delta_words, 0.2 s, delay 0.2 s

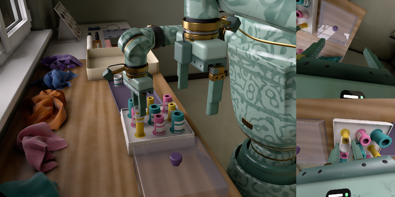R -37 410 698, 2 100 1, -48 0 88, 31. L 93 243 469, 0 100 0, 34 0 -94, 110. Base. Camera 552, -1 47 88, 100 2 0

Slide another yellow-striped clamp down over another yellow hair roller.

R left 1 down 33 away 1 close 5 L right 0 B500500500
